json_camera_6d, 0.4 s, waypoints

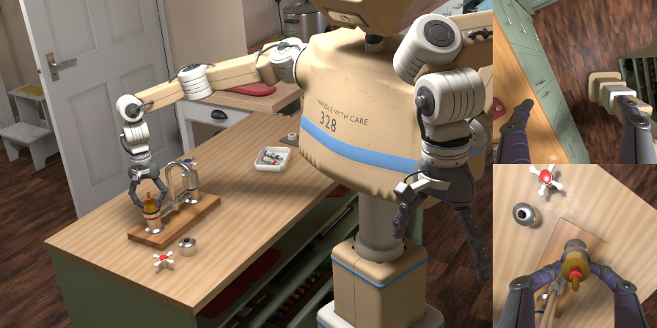R -287 120 1809, 11 88 45, -98 3 17, 34, tips 0 -24 145, 0 26 146. L 276 125 869, 8 89 44, -58 -31 75, 126, tips 0 75 146, 0 -74 147. Base. Camera 1015, -10 -89 -45
{"right": {"position": [-0.287, 0.120, 1.809], "rotation": [-0.135, 0.464, -0.875, -0.985, 0.032, 0.170], "gripper": 0.034, "thumb": [0.000, -0.024, 0.145], "index": [0.000, 0.026, 0.146]}, "left": {"position": [0.276, 0.125, 0.869], "rotation": [-0.808, 0.319, -0.496, -0.584, -0.314, 0.749], "gripper": 0.126, "thumb": [0.000, 0.075, 0.146], "index": [0.000, -0.074, 0.147]}, "base": [0.000, 0.000, 0.000]}

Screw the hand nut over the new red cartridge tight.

{"right": {"position": [-0.288, 0.120, 1.809], "rotation": [-0.142, 0.464, -0.874, -0.984, 0.030, 0.176], "gripper": 0.042, "thumb": [0.000, -0.029, 0.145], "index": [0.000, 0.031, 0.146]}, "left": {"position": [0.276, 0.124, 0.869], "rotation": [-0.808, 0.319, -0.496, -0.584, -0.315, 0.748], "gripper": 0.126, "thumb": [0.000, 0.075, 0.146], "index": [0.000, -0.074, 0.147]}, "base": [0.000, 0.000, 0.000]}
